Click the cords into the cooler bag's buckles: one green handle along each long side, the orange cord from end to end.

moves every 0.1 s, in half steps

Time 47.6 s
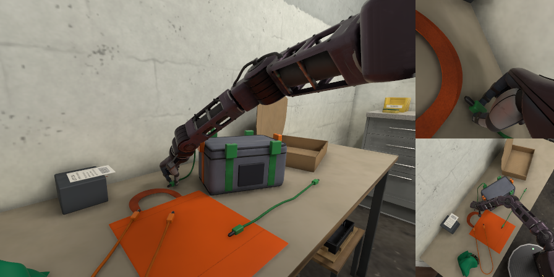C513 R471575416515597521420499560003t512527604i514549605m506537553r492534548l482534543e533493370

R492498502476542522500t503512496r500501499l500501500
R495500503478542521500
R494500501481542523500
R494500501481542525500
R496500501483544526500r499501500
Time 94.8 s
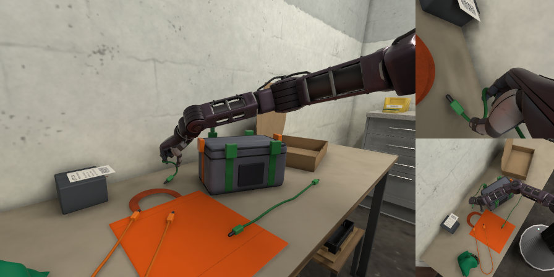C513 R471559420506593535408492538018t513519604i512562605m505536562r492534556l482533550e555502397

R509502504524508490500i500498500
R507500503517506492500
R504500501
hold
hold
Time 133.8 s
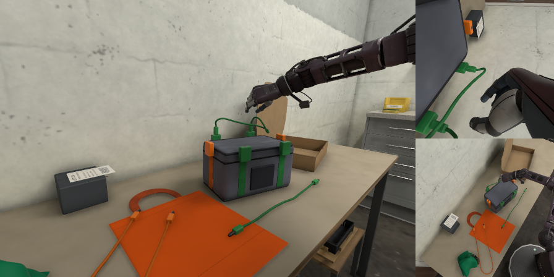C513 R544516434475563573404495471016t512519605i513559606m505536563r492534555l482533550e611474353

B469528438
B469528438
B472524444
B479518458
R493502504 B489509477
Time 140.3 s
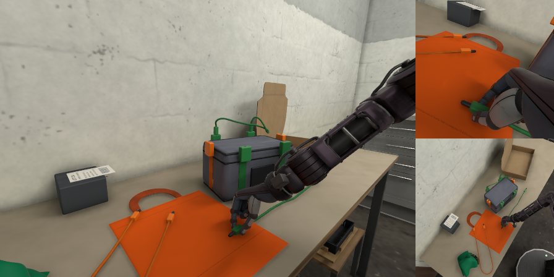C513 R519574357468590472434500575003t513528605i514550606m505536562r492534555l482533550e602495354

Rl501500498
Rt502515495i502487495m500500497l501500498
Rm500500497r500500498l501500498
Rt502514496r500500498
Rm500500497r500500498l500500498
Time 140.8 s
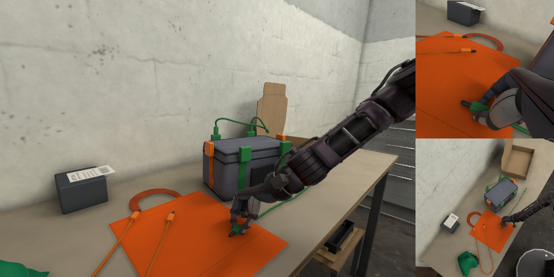C513 R519575356468590472434500575002t513529605i514550606m505536558r492534551l483533547e602495354

hold
Rm500500497r500500498l500500498
R500492500502498500500
R500476502
R500452502510492500500m500501498r500501498l500501499
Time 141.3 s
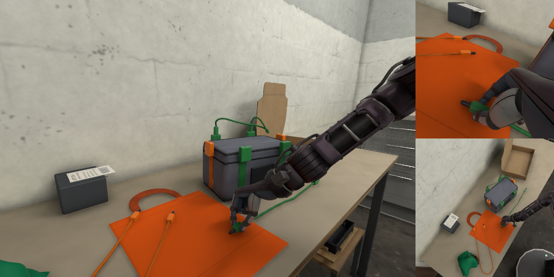C513 R519572357468591472434499575002t513529605i514550606m505536554r492534549l482533545e602494354

R498426500519486502500
R494410499530476504500
R489402496538470504500
R487402495544464504500
R485400495548462503500t503514495r499501499l500501499
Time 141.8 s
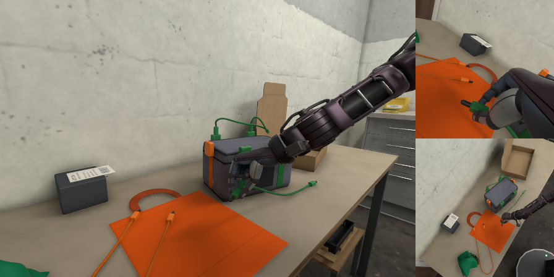C513 R517550357469595492419478554002t513529605i514550606m505537553r492535548l482534544e607481353

R485400495548462503500
R486404493546464504500e514440489
R486404493546464504500e513438487
R484404493546462506500e509436484
R485404495546462506500e510442481
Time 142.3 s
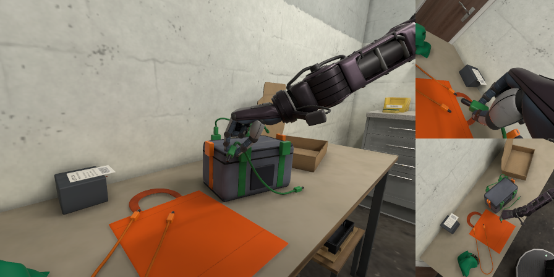C513 R514526357463591520409460514002t514529605i514551606m505537553r491535547l482535543e610466350

R485406495546464504500
R487404497546464504500
R487404495546462504500
R487404497546462506500
R487406497546464504500
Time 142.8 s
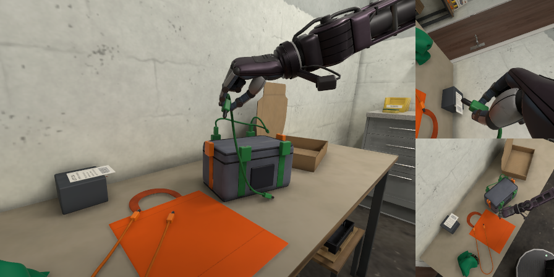C513 R510503357450577540414460470002t514529605i514551606m505537553r491535547l482535543e613453344

R485408497546464504500
R481412496546464504500
R475428491546462506500
R471450480546464506500
R476472458546464506500
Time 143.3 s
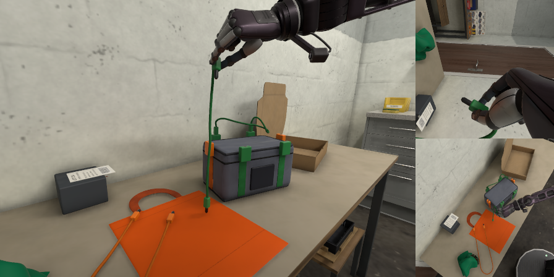C513 R505485355434557548430476433002t514529605i514551606m505537553r491535547l482535543e613447342

R487490433546464504500
R497504416544464504500
R504514411538470504500
R509530422528476504500t500513496i501486495r500501500
R510548444517486502500
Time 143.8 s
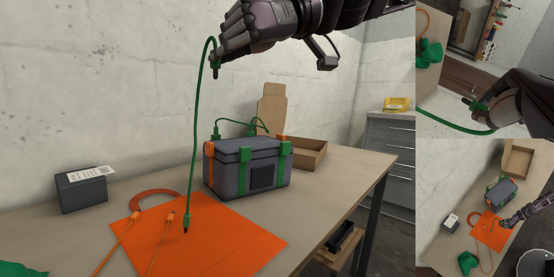C513 R505488337420539545450498413002t514529605i513550606m505537553r491536547l482535543e614449342

R512564479
R515572511502498500500
R519570541
R526566560
R529558575
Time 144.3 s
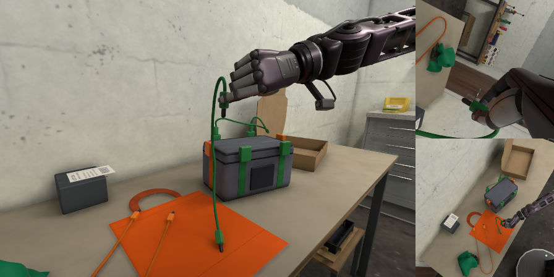C513 R510504344419538544452500412002t514529605i513550606m505537553r491536547l482535543e618464346

R533552583
R534548587
R534548589
R535546591
R535544591
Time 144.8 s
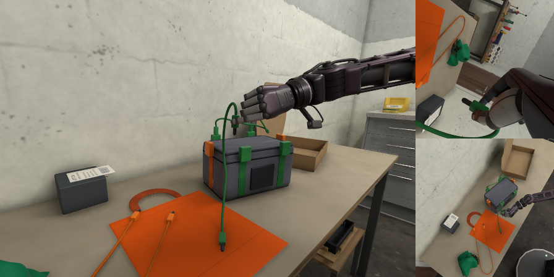C513 R518515366419538544452499412002t514529605i513550606m505537553r491536547l482535543e624479346

R534540589
R534532585
R533524581
R530516577
R525510564
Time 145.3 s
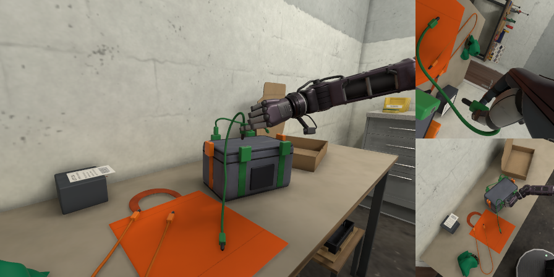C513 R526522386419538544452499412002t514529605i513550606m505537553r491536547l482535543e620483348

R517506547
R510504526
R505502511t499513495
R500500502
hold
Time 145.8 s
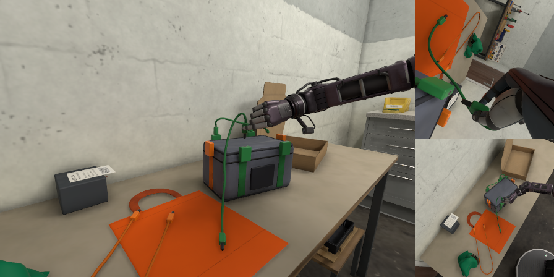C513 R528523391419538545452500412002t512529605i513550606m505537553r491536547l482535543e618483349

hold
hold
hold
R502506498496500499500
R505514497492500500500e498508498
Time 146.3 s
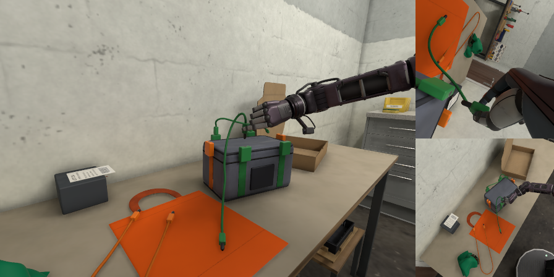C513 R528524391419539544452498413002t512529604i513550606m505537553r491536547l482535543e618483349

R503520495492500500500t502513496e494512501
R501520496
R500518498
R500516498
R498514498
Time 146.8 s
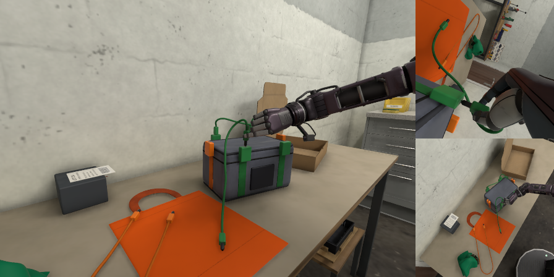C513 R528528391419540543452496413002t512529604i513550606m505537553r491536547l482535543e617485349

R498512498
hold
R500502498
hold
hold
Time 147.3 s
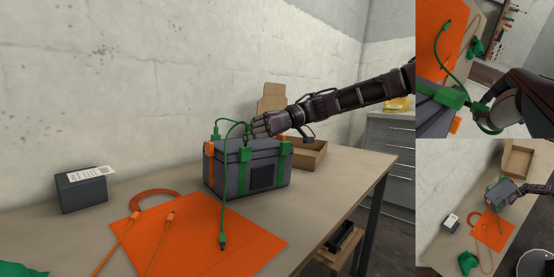C513 R528530391419540543452496413002t512529604i513550606m505537553r491536547l482535543e616485350

R498508498t503517494i503483493
R498514498i503482493
R498516498
R500516498t503513496i503486495
Rt501505499i501495499
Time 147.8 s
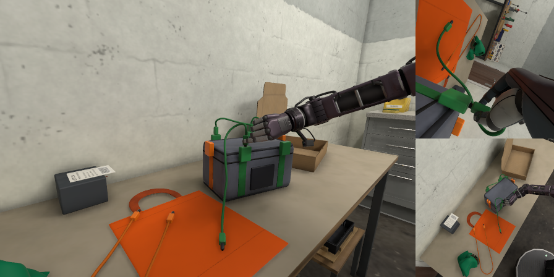C513 R528532391419540543452496413002t510529604i513550606m505537553r491536547l482535543e615485350

Rt501499500i500501500
R498506500t502497500i499503500
Rt502495500i499505499
Rt502490500i500509499m500501503r500498502l501498502
Rt501492500m500499504r500497503l500498505
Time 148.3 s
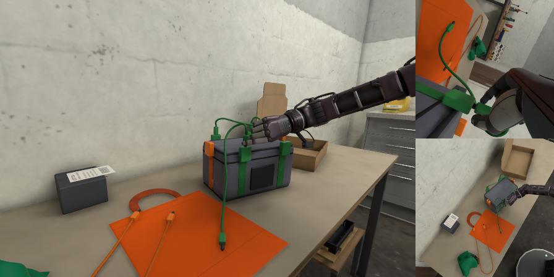C513 R528533391419541543452496413013t512522605i513558605m505538554r491535548l482534544e615486350

Ri500504500m500499507r500498505l500499504
Rt500499500m500499507l500500502
Rr500500503l501500501
R498498498m500500502l500500501
R498490498m500500501r500500502
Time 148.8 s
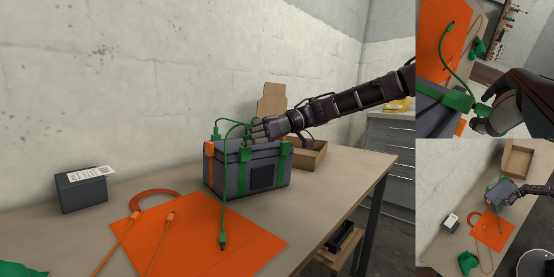C513 R528533391419541543452496413017t513519605i513560605m505536561r491533553l482533548e615486350

R500480498l500500501
R502470500r500500502l501500501
R505462503l501500501
R508466508l500500501
R511474512l500500501
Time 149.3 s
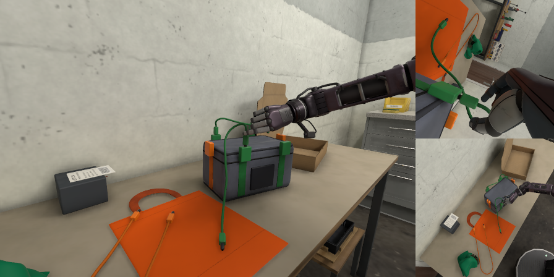C513 R529526392419541543452496413017t513519605i513560605m505536562r491533555l482533549e617484349

R511492512
R509504510
R503518505i500499500
R498526502
R498534500
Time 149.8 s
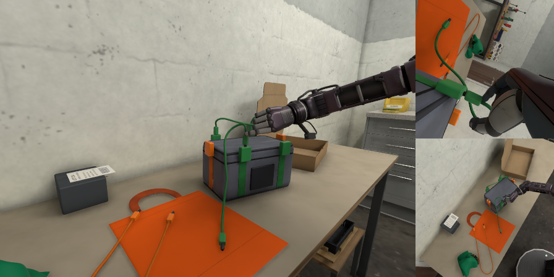C513 R531528394419540543452495413018t513519605i512562605m505536562r491533555l482533550e616485350

R498536500i501497500
R497532503
R495528503i502495500
R493528504i502494500
R493522504i502493500
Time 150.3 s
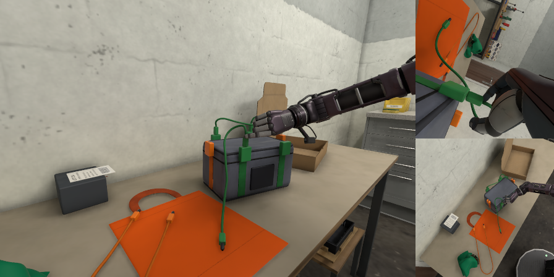C513 R531529394418538542452494413018t513519605i511563605m505536562r491533555l482533550e614485351

R497502503
R500482502i503492499
R500480502i503492499
hold
Ri500493499
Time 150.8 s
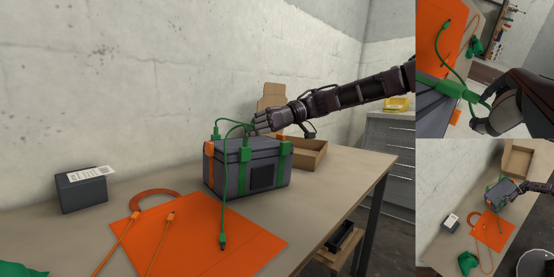C513 R531527394419541542452496412017t513519605i515560606m505536562r491533555l482533550e616485350

hold
Ri499493499
R503494497
R512488491
R527476484i499495498
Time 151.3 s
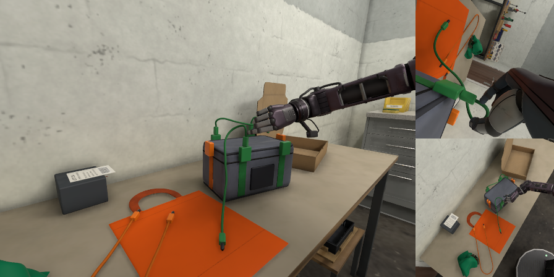C513 R532526393419541543452496413014t513519605i514554605m505536562r491533555l482533550e618484349

R543460474i499500499
R547452465495502497500i499505501e560492466
R538454461486506493500i500506501e551486464
R520470461475512487500
R497494462465516481500i500502500
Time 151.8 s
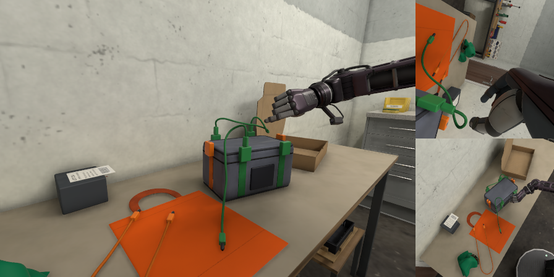C513 R542517385425550542446490416016t513519605i513559605m505536562r491533555l482533550e630480342

R481512461458520477500
R475522463453522476500
R475526461451522474500
R475528463451522474500
R473528463453522474500
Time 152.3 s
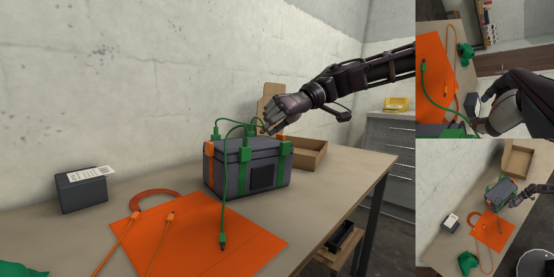C513 R537524376445579529428474435016t513519605i513559605m505536562r491533555l482533550e627473343

R473528463451524474500
R473528463453524474500
R476528465451524474500
R474528465451522474500
R476528466451524474500
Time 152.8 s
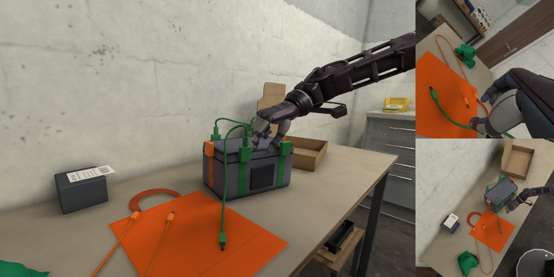C513 R532531367469595502412472462016t513519605i513559605m505536562r491533555l482533550e619469347

R474530465451524474500
R476530465453524474500
R476530465453522474500
R476532465451522474500
R476532466451524474500
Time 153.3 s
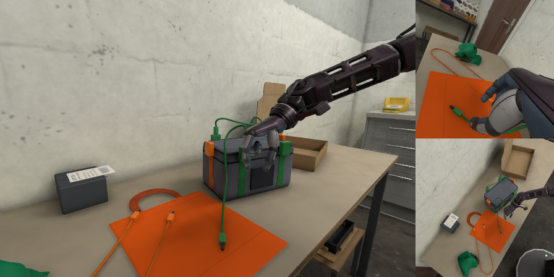C513 R527539358487594468402483489016t513519605i513559605m505536562r491533555l482533550e610474351

R476534466453524474500
R479540470460520476500
R484548475467516481500
R490550482477512489500
R493542489488506494500
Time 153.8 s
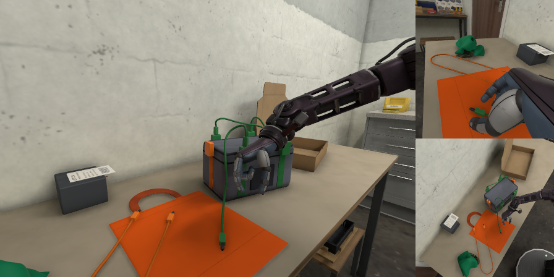C513 R523548351496583444400498505016t513519605i513559605m505536562r491533555l482533550e604485354

R497530495
hold
hold
hold
R487518497
R470540496500498500500e472544502
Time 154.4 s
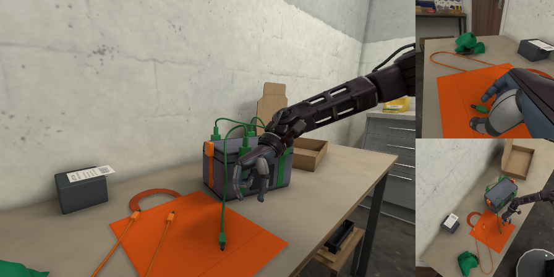C513 R523553351496582443400499506016t513519605i513559605m505536562r491533555l482533550e603489354

R454566494
R445576492
R449580491500498498500
R457568493
R470552494502498500500
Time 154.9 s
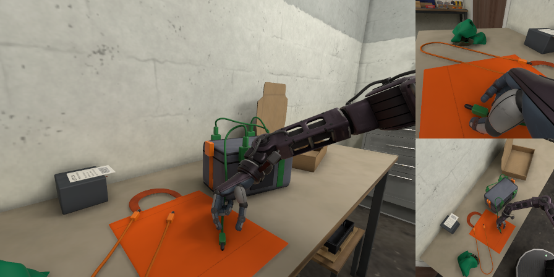C513 R512568350497582442400500504016t513519605i513559605m505536562r491533555l482533550e590506353

R480536494
R491518498
hold
hold
Rt500506500i500496500
hold
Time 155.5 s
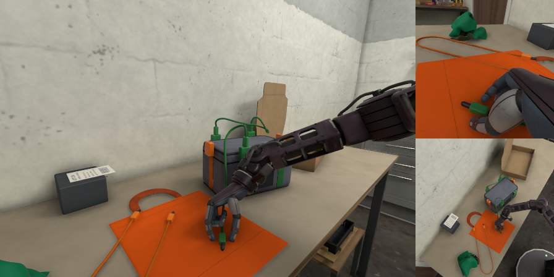C513 R509575349498582443400500504015t513520605i513559605m505536562r491533555l482533550e587510352

Ri500496500
Rt500505500i500495500
Rt500504500
Rt499504500i500495500
Rt499505500i500495500
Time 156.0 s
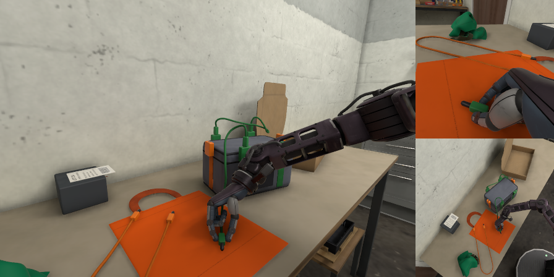C513 R509575349498582443400500504004t513527605i513552606m505536562r491533555l482533550e587510352

Rt500501500i500499500
Rt500506498i501495498
Rt501510496i502491496m500500498r500500498l501500498
Rt501511496i502490496m500500497
Rt500507498i501493498r500500497
Rt500505499i500495499m500500497l500500498
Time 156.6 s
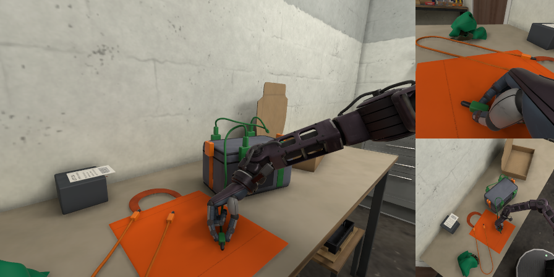C513 R509575349498582443400500504002t513529604i514551605m505537560r492533553l482533548e587510352

Rm500500497r500500498l500500498
Rr500501498
Rl500501499
R502494498
R506482499
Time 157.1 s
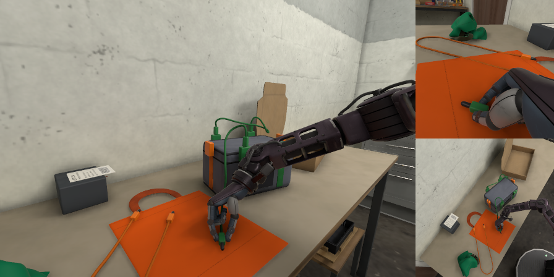C513 R509574349498582443400500504003t513529605i513551605m506537557r492534551l482534546e587510352

R518462500
R533438501
R549420501
R564412502504500501500t500507498i501493498m500500499r500501499l500500499
R580414498513498501500t500508498i501492498
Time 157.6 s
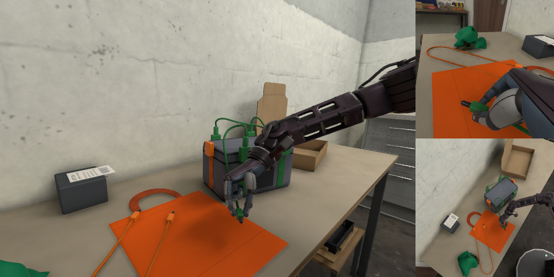C513 R520558350497583445400499504003t513529605i513551605m506537556r492535550l482534545e598496354

R591422494525494502500t501509497i502491497m500500498r500501498l500500498
R600434488536492504500t501511497i501490497m500500498r500501498l500501498
R603444485547490508500t502512496i502489496
R603450493553488508500m500501498r500501498
R595450511557488508500
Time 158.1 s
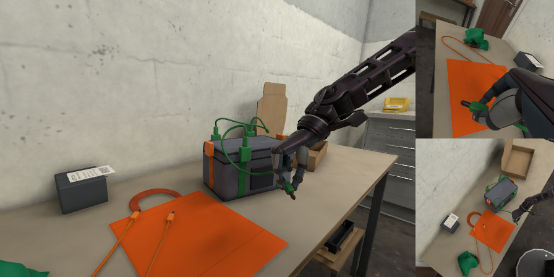C513 R544544350495597477400493495002t513529605i513551605m506537554r492536548l481535543e616464347

R584448534557488508500t501512496i502489496
R571446558557488508500
R563446572557488508500e567484442
R559446579555488506500t501510497i501490497e564502447
R554448582557490506500t501506498i500494498
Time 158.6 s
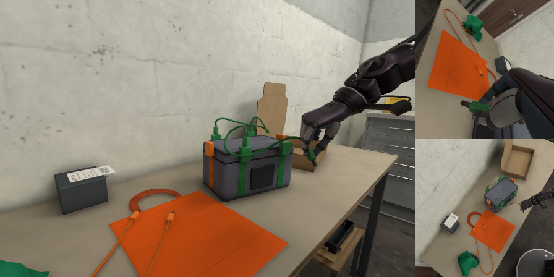C513 R561531367487596524402491482003t513529604i514551605m506538553r492536547l481535543e633454332

R542452587557490508500t501505499i500495499m500500501r500499501l501500501
R525458591557490508500m500500502r500499502l501499501
R506464599557488508500l501499502
R493470604557488508500m500499502
R485474604557490508500t501506498i501494498
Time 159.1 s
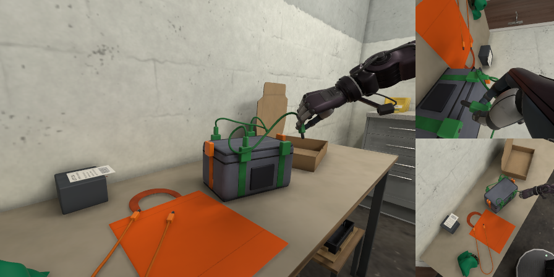C513 R564521392476574563405495469003t513529605i513552606m506537555r492535549l482534545e640464329

R484484594551492507500t501507497i501492497
R486500575542494505500t501509497i502491497m500501499r500500499l500500499
R490514547528496504500t501510497i502490497
R493522524515498503500t501509498i501492498m500501498r500501498
R495518507506498501500t501507498i501493498l500501499
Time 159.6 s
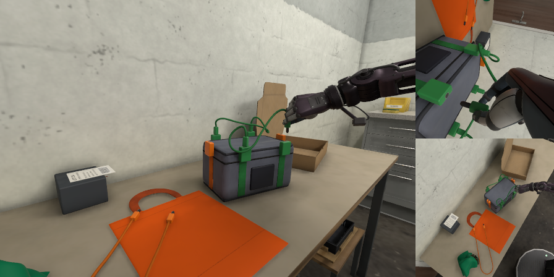C513 R561522407470554579406500465003t513529604i513551605m506538554r492536548l482534544e639479334

R496510499t501505498i500495498r499500500
Rm500499501r500499501l500500501
Rm500499502
Rr500500501
R500500498
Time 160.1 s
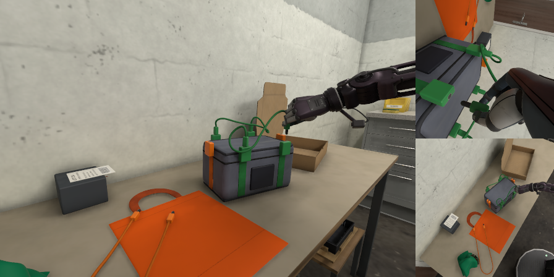C513 R561523407470554579407500464003t513529604i513551605m506537555r492535549l482534545e638480334

R502508498499502506500
R502516498499502513500
R499520496499500513500
R497520497
R497518497
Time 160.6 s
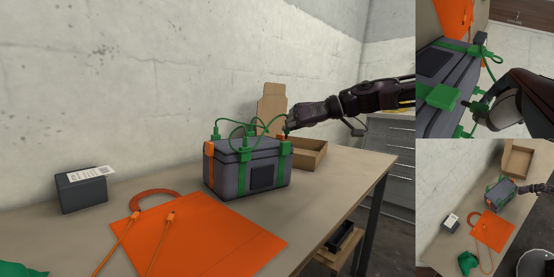C513 R561527407466552579407493465003t513529604i513551605m506537555r492535549l482534545e640487333

R498516498
R498514498
R498512498
hold
hold
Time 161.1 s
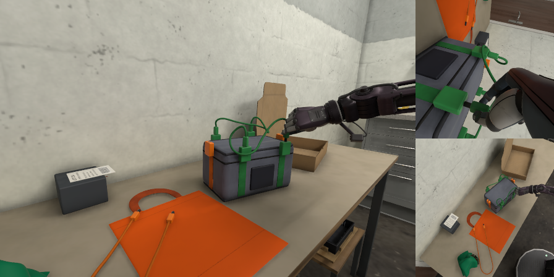C513 R561529407467552579407494465003t513529604i513552605m506537555r492535549l482534545e639489333

hold
R500508498t501509498i501490498
R498514498t502513496i502487496m500501499
R498516500t503514496i503485495r500500499l500500499
R498514500t502512496i502487495m500500499
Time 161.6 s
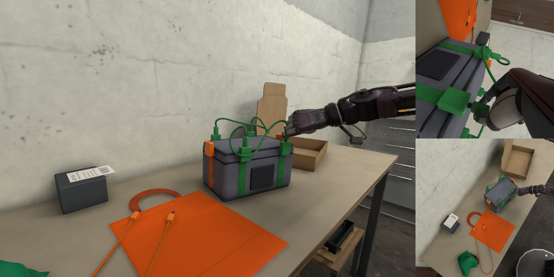C513 R561531407466552579407493465002t512530604i513551605m506538555r492535549l482534544e639491333

Rt501504499i501496499m500499500
Rt500498500i499501500m500499501r500500501l500500501
R498506500t502496500i500503500r500500501l500500501
Rt502494500i500505500
Rt501491500i500508499m500500502r500500502l501499502
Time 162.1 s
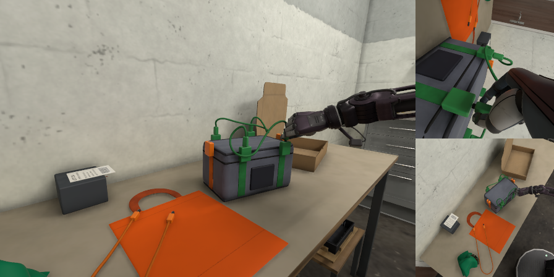C513 R561533407467552578407494465008t512525604i513556606m506537555r492535549l481534545e639492333

Ri500506500l501499503
Ri500503500m499500505l500500503
Rm499500505r500500502
R498492498l500500501
R500482498m500500502l500500501
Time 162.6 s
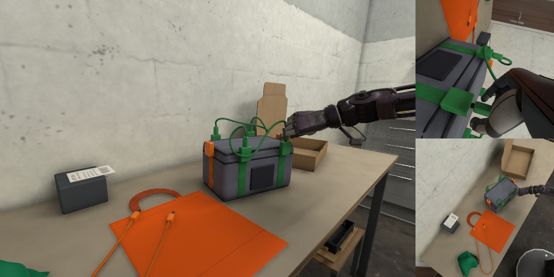C513 R561532407467552579407494465016t512519604i513560605m505536561r492535552l482534548e639491333

R502470498m500500501r500500502
R506464499l500500501
R512468499e508492492
R517478502
R515492503r500499501
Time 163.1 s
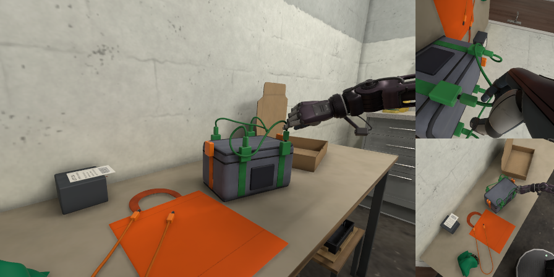C513 R564525407467552578407494465017t512519604i513560605m505536562r492535554l481534549e641488332

R511504502
R504516499
R502526500i500498500r500499501
R500534500l501499501
R498536500i501496500
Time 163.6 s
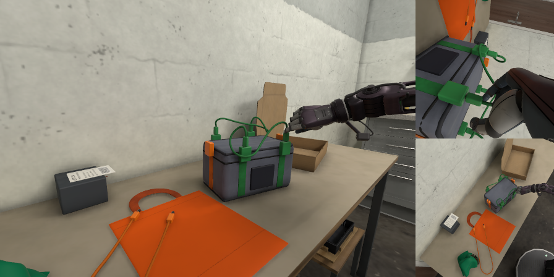C513 R565529407466551579407493464018t512519604i511563606m505536562r492534556l482533550e641491331

R499532504
R497528507497500497500i502494499
Ri502493499
R495524507i502492499
R499504504i502492500
